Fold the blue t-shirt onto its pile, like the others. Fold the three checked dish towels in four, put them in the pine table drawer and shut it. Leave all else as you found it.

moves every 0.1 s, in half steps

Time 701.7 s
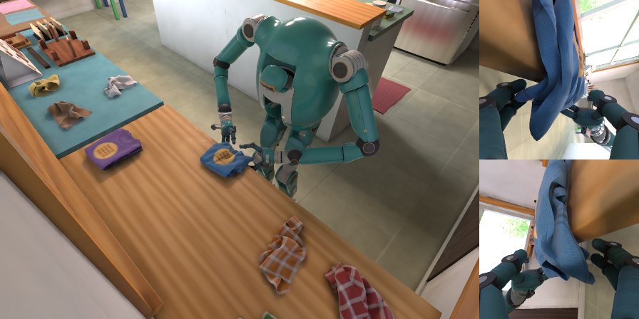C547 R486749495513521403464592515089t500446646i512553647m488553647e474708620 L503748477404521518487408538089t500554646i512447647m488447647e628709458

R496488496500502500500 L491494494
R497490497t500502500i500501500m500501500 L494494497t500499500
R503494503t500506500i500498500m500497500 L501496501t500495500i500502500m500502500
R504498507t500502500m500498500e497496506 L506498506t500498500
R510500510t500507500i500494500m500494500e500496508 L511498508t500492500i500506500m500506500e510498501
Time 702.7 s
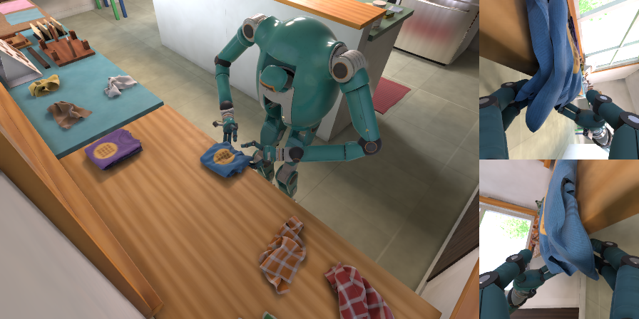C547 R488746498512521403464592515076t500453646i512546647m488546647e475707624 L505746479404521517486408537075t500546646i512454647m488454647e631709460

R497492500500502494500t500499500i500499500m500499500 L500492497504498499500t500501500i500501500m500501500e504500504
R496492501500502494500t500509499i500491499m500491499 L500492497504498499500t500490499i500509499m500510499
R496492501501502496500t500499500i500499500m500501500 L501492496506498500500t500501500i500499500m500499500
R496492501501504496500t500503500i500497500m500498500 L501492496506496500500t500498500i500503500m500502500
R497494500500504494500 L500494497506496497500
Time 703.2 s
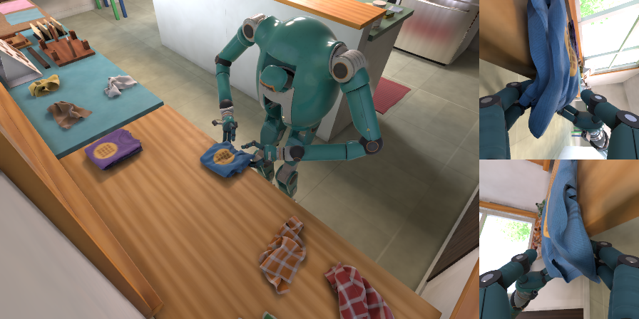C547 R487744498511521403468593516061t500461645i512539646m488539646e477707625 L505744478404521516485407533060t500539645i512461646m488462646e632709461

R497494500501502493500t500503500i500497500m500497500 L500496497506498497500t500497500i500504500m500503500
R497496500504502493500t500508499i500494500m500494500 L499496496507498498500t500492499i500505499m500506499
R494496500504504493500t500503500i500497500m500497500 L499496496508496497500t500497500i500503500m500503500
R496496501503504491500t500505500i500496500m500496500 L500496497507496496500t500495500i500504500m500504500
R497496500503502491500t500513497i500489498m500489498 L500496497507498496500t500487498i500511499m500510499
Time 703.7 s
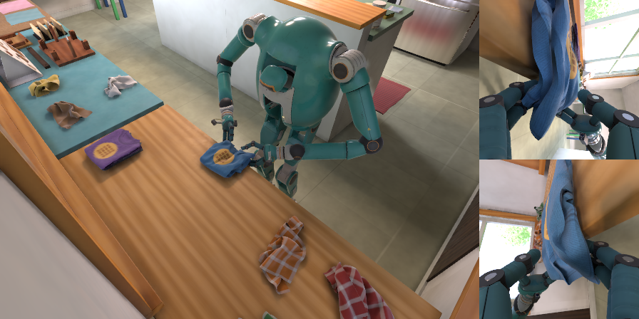C547 R486743498509523403476595520052t500466645i512534647m488535646e478708626 L505743477404523514481405526051t500534645i512466646m488466646e633709462

R496498499504502493500t500501500i500499500m500499500 L499498496507498496500t500499500i500501500m500501500
R496498499503502494500t500511498i500491499m500491499 L500498494506498497500t500489498i500509499m500509499
R497498500501502496500t500495502i500502501m500501501 L501498499504498499500t500505501i500499501m500499501
Rt500496501m500501501 Lt500504501
hold
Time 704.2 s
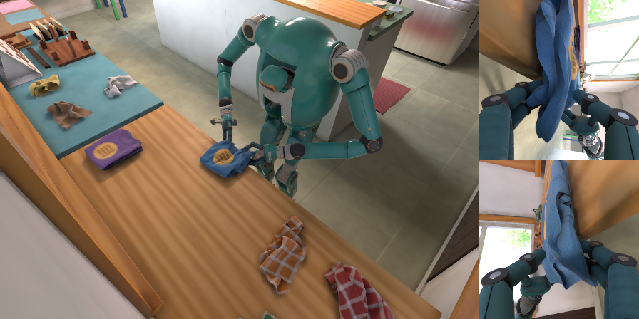C547 R485742498509524403481596522041t500471645i512529646m488529646e479708626 L505742477404525514479405521041t500529645i512471647m488471646e633710463

hold
Li500499500
hold
hold
R500504500m500499500 L499504499i500501500m500501500
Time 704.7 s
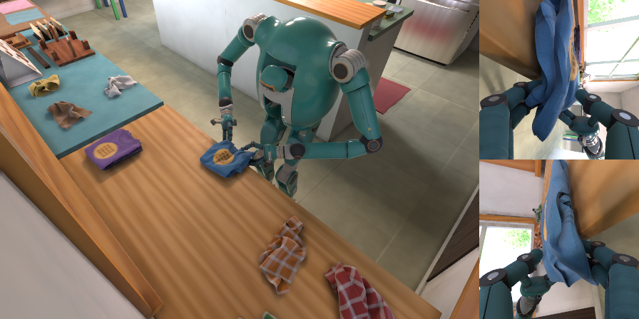C547 R485742498509524403480596522045t500469645i512531647m488530647e479708626 L505742477404524514479405521044t500531645i512470647m488470647e633710463

R500506500t500506499i500495499m500495499 L500506497t500494499i500505499m500505499
R499504501t500503500i500497500m500496500 L501506499t500497500i500504500m500504500
R499504501t500505499i500495499m500496499 L501504499t500495499i500505499m500504499
R499504501t500514496i500489497m500489497 L501504499t500486496i500512497m500511497
R499504501t500504500i500496500m500496500 L501504499t500496500i500505500m500504500
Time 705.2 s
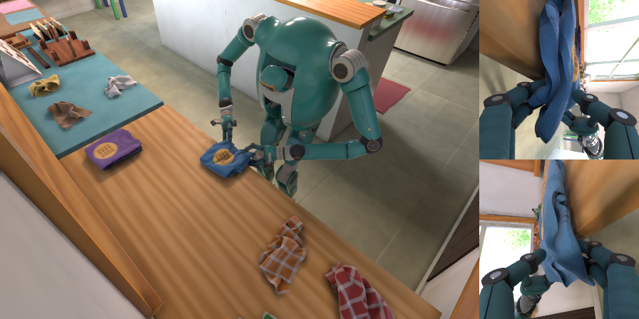C547 R485744498509524403480596522031t500476644i512524645m488524645e478708626 L506743476404524514479405521030t500524644i512477646m488476645e633709462

R499504501t500502502i500498501m500497501 L501504499t500498502i500503501m500503501
R500504500t500501501i500499501m500499501 L501504499t500495500i500505500m500504500
R500504500t500515495i500488497m500489497 Lt500481492i500515495m500515495
Rt500526488i500479493m500479493 L501502499t500471486i500523491m500523491
Rt500526487i500479492m500479492 Li500520492m500520492
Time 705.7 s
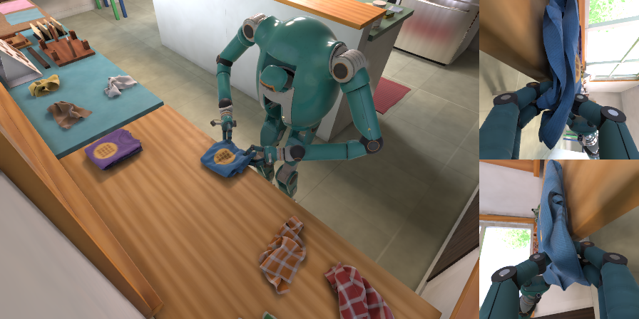C547 R485744498509524403480596522004t500492640i512513644m488512643e478708626 L506744476404524514479405521005t500510641i512488644m488488643e633709462

Rt500518491i500483493m500484493 L500502500m500516494
Rt500515493i500484494m500487495
Rt500515492i500483494m500486495 Lt500480490i500518493
Rt500516491i500483493m500486494
Rt500517490i500482492m500485493 Lm500516493
Rt500518490 Lt500479489i500519492m500517493
Ri500482492 Lt500479488
Rm500485493 Lm500518492
Ri500481492 Lt500478488i500520491
Rt500518490
Rm500484492
Rt500519489i500481491
Rm500483492
Ri500480491
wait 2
Rt500520488
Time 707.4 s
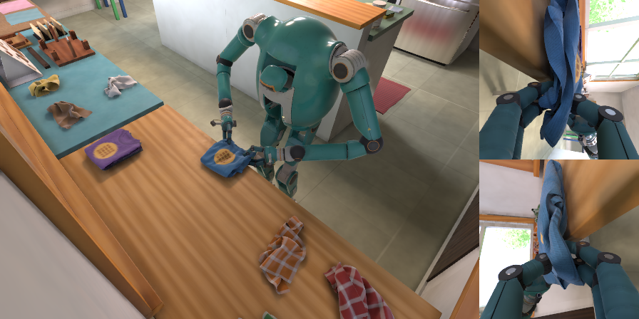C547 R485744498509524403480596522000t500495641i512511645m488507644e478708626 L506745476404524514479405521004t500510642i512488645m488489644e633709462

R496492499503500500500 L497492497503500497500
R491478494508502497500 L491478492504498490500
R487468490515504496500 L489466489503496486500
R484466490517504497500 L489464489503496483500
R484464490515504496500e514514488 L487464487503496483500
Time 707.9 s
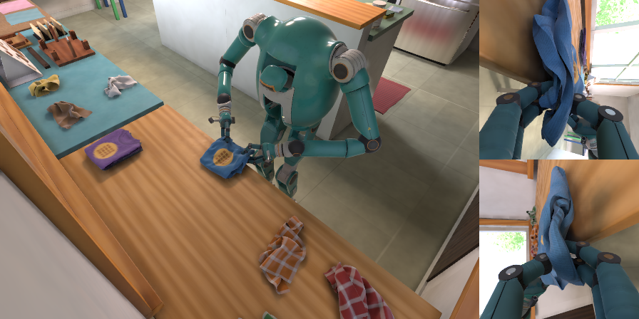C547 R482739497507533406483593532000t500495641i512511645m488507644e482711626 L504739474407533513469407518004t500510642i512488645m488489644e632712465

R484464490515504496500e504512482 L486464486503496483500
R484464488517504497500m500483491e497512475 L486464486504496484500m500518492
R486464486517504497500 L486464486504496484500i500521490
R484462488514506494500 L486462486504494484500
R483462486514508491500 L484462485505492486500
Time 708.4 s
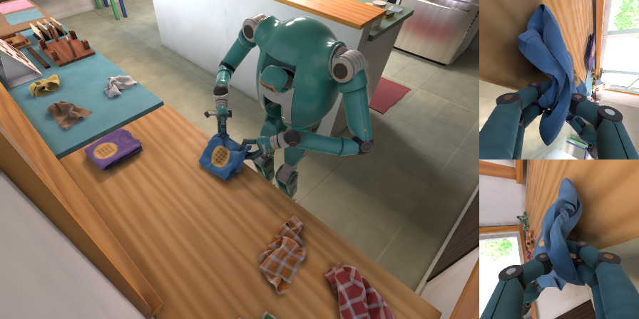C547 R478729493505546412489588546000t500495641i512511645m488507644e481714619 L500729470412546510455412513003t500509642i512488646m488490645e625714465

R484462485513510490500 L483462486508490489500t500478487
R483462483511512491500i500479490 L481460485508490489500m500518491
R483462483511510491500 L481460485508490489500
R481460482511510491500 L481460482508490489500t500478488
R483460480511510491500 L481462482508490489500
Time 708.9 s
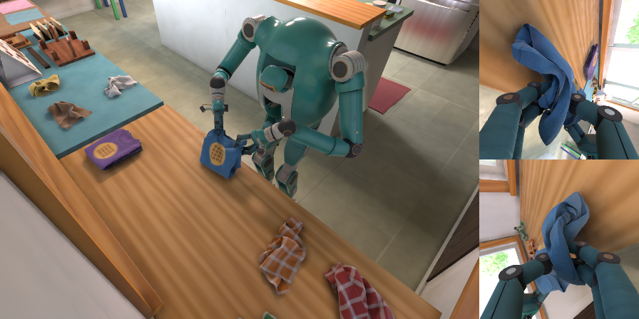C547 R473719489501556417501583556000t500495641i512511646m488507644e476715607 L495719466417555506445417501002t500508642i512487646m488490645e612715461

R481460482511510491500 L481460482508490489500
R481460482510510490500 L480460483510490487500i500522490m500519491
R481462482510510490500 L480460483510490487500
R481460482511510491500 L481460482508488489500
R483460483511510491500 L483462483507488487500i500523489
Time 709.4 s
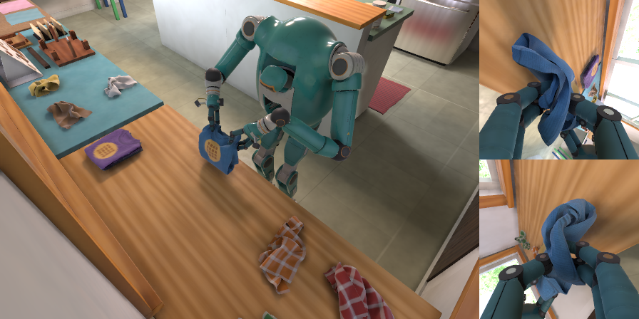C547 R468708484499563423514577563000t500495641i512511646m488507644e468711592 L490708461423563503437423488002t500508642i512487646m488490645e598711455

R484462485511512491500 L483462483508490489500
R484462485510514490500 L481460485510488490500
R484462485510514490500 L483462486510486490500
R484464485510514490500 L484462488508486491500
R486462486510514490500 L486462486508484491500
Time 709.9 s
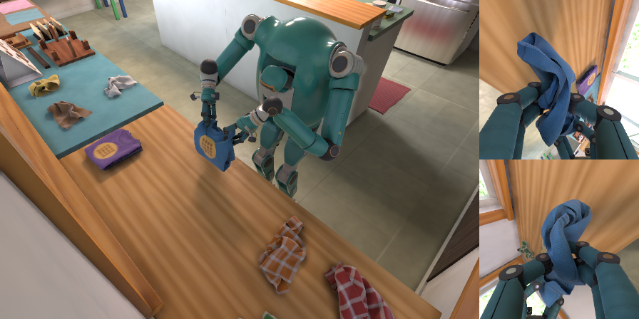C547 R464698480496570429529569567000t500495641i512511646m488507644e462705578 L486698457429570500432431474001t500508642i512487646m488490645e583705449

R486462486510514490500 L486462486510484490500
R486464486508514491500m500482491 L484464485510486490500
R487464485507516490500 L484464485507486490500e459460482
R487462485508516489500e473454465 L486464486507486490500t500479488e466452472
R486462486510514490500e461442474 L487462487510486490500e471444466
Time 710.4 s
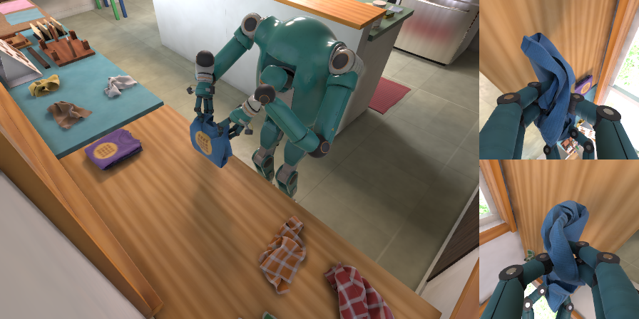C547 R460688476493576435545560566000t500495641i512511646m488507645e457696566 L481688453435576497431440459001t500507642i512487646m488490645e572695444

R489474492507510493500e470454482 L490472490508488491500e481456473
R493486496503506497500 L496486496503494497500m500519491
hold
hold
hold
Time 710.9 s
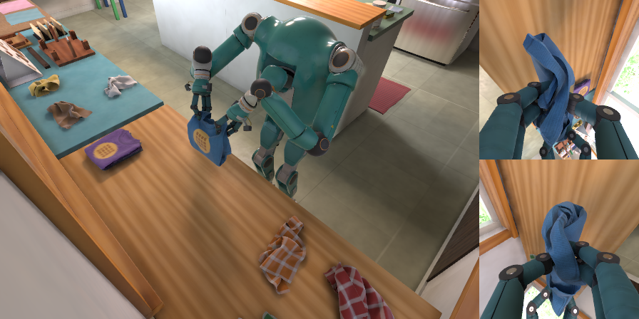C547 R458684475492578438550556566000t500495641i512511646m488507645e453690564 L480684452438578497432444453001t500507642i512487647m488491645e569689441

hold
hold
R501500501
L500498500
E497495
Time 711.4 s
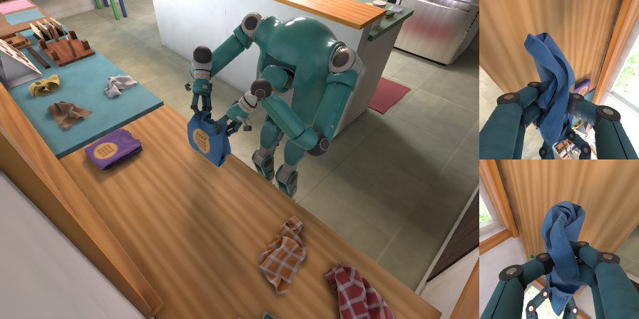C547 R458684475492578438550556566000t500495641i512511646m488507645e453690564 L480684451438578496432444454001t500507642i512487647m488491645e569689441

E486478
E473458
E467450
E474461
hold
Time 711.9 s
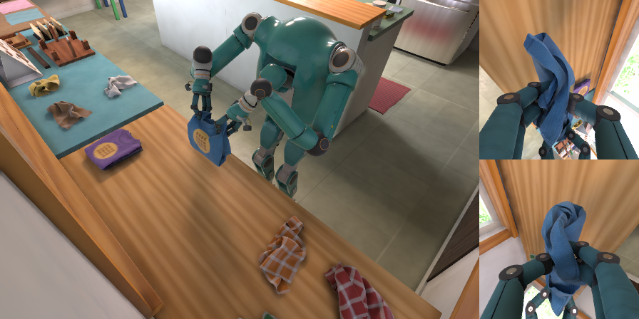C547 R458684475493578438550556566000t500495641i512511646m488507645e453690564 L480684451438578496432444454001t500507642i512487647m488491645e569689441

hold
hold
hold
hold
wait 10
B501499500
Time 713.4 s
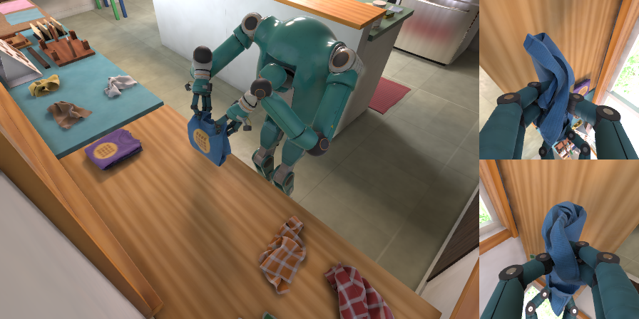C547 R458684475492578438550556566000t500495641i512511646m488507645e453690564 L480684452438578497432444454001t500507642i512487647m488491645e569689441

B503496500
B505492500
B508487499
B510482499
B513478499
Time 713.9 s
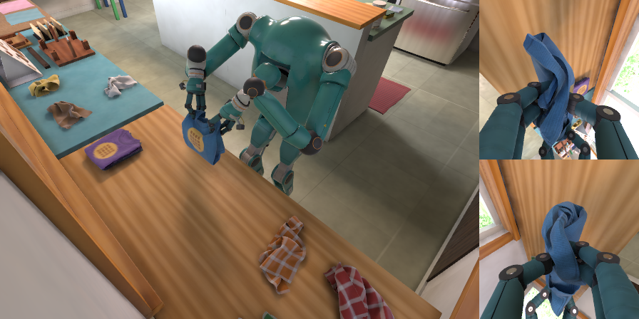C547 R451684477492578438550556566000t500495641i512511646m488507645e447690565 L473684454438578497432444454001t500507642i512487647m488491645e563689443

B515475499
B517472498
B518469498
B520467498
B521465498
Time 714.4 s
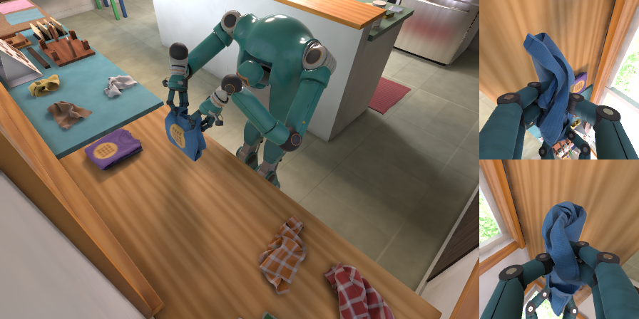C547 R432684482492578438551556565000t500495641i512511646m488507645e429690571 L453684459438578497431444454001t500507642i512487647m488490645e544689447

B522464498
B522463498
B522462498
B522462498
L500500500 B522463498
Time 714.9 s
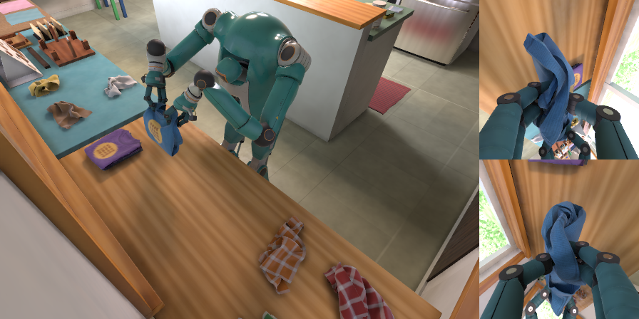C547 R408684490491578438551556565000t500495641i512511646m488507645e406690578 L430684466438578497431444455001t500507642i512487647m488490645e521689454

B521465498
B520467498
B518470499
B517472499
B515475499
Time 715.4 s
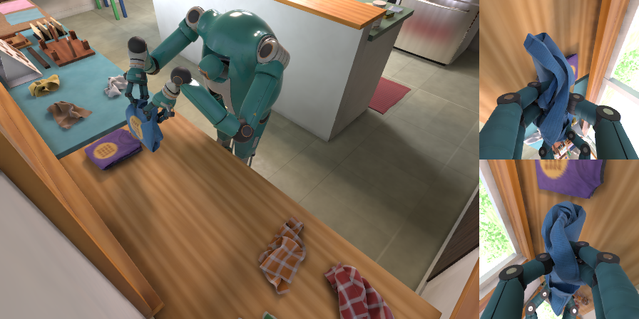C547 R389684496491578439552556564000t500495641i512511646m488507645e387690584 L410684472438578498431444455001t500507642i512487647m488490645e500689459

B513479499
B510483499
B507487499
B505492499
B503496500
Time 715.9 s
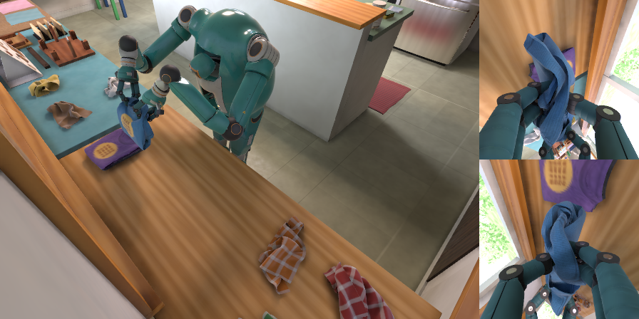C547 R380684499491578438552556564000t500495641i512511646m488507645e377690587 L401684475438578498430444455001t500507642i512487647m488490645e490689462

hold
hold
hold
hold
hold
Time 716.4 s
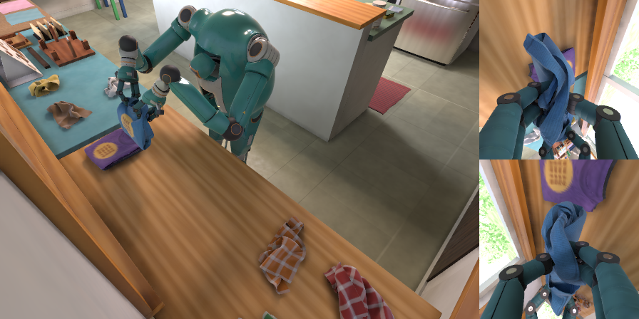C547 R380684498491578439552556564000t500495641i512511646m488507645e377690587 L401684475438578498431444455001t500507642i512487647m488490645e490689462

hold
hold
hold
R500500500
L500500500
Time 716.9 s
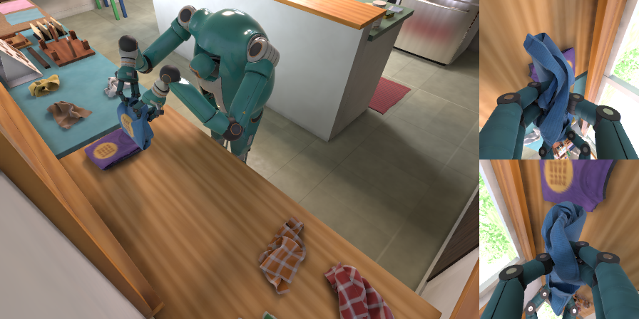C547 R380684498491578439552556564000t500495641i512511646m488507645e377690587 L401684475438578498431444455001t500507642i512487647m488490645e490689462

hold
hold
R496500499 L496500499
R476498496498500503500 L479498495498500503500
R457498492495498504500 L458498490497500505500
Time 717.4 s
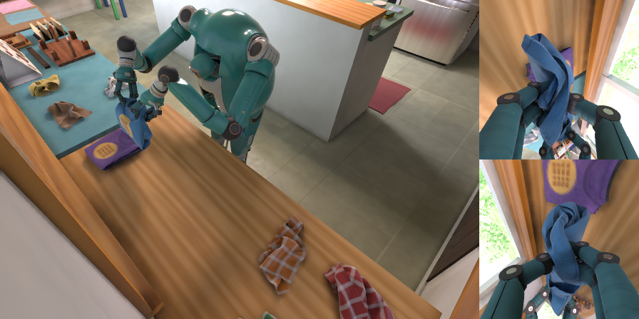C547 R377684497490578438551558564000t500495641i512511646m488507645e377690588 L398684474437577497431442456001t500507642i512487646m488490645e489689462

R448500488495498504500 L448500488497500505500
R445502488495498504500 L446502490494500505500
R446502487494500505500 L449502489494500505500
R448502488494500505500 L448500488495500507500
R446502487494498505500 L448502488495500507500
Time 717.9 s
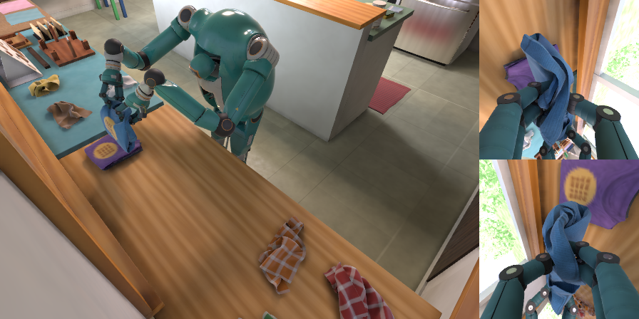C547 R363684494488574434547563562000t500495641i512511646m488507645e374688591 L384684470433574495434437458001t500507642i512487646m488491645e482685464

R446500487494498505500 L446502490495500507500
R448500488494498505500 L448502488495500507500
R448502488494498505500 L448500488495500507500
R446502487495500504500 L448500488495500507500
R446500487495500504500e498494492 L446500490495500507500
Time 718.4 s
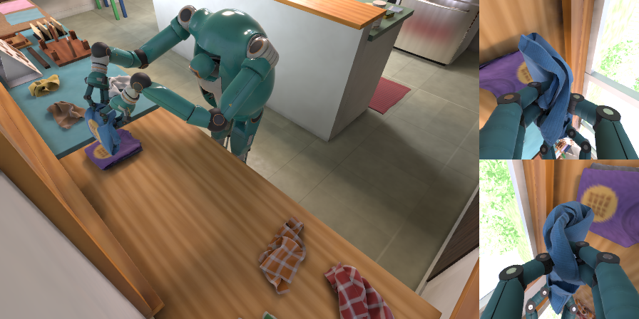C547 R348685490487570430544568559000t500495641i512511646m488507645e373685591 L369685467429570492437432461001t500507642i512487646m488491645e475681467

R448500488494498505500 L448502491495500507500
R448504488494498505500 L449502489495500507500
R448502488495500507500 L449500489495500507500
R448500488495500507500 L448500488495500507500
R447500485494498505500 L448502488495500507500
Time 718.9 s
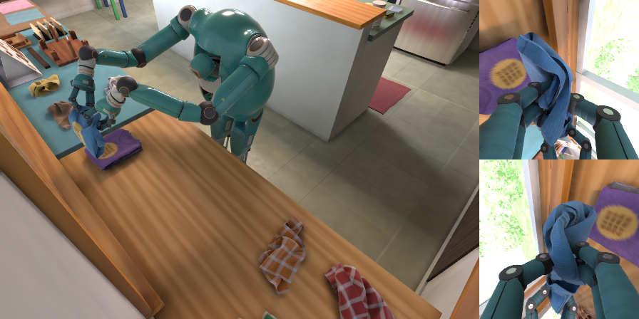C547 R335685487485566427540572557000t500495641i512511646m488507645e372682589 L356685464426566490441428464001t500507642i512487646m488491645e467676471

R450502487495498504500 L452502489495500504500
R471502492 L470500494
R491500499 L491498499499500502500
hold
hold
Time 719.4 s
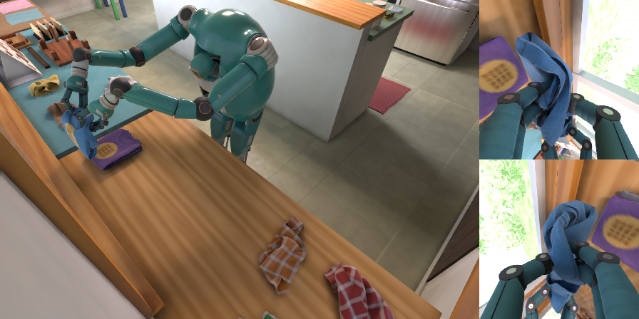C547 R328685485485565425538574556000t500495641i512511646m488507645e371680587 L349685463424565489442426465001t500507642i512487646m488491645e463673473

hold
hold
hold
hold
hold
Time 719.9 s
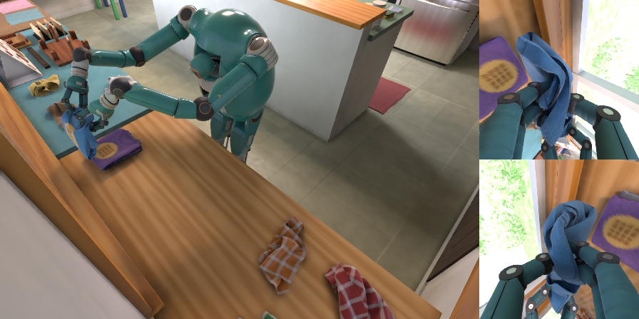C547 R328685485485565425538574556000t500495641i512511646m488507645e371680587 L349685463424565489442426465001t500507642i512487646m488491645e463673473

hold
hold
hold
hold
hold
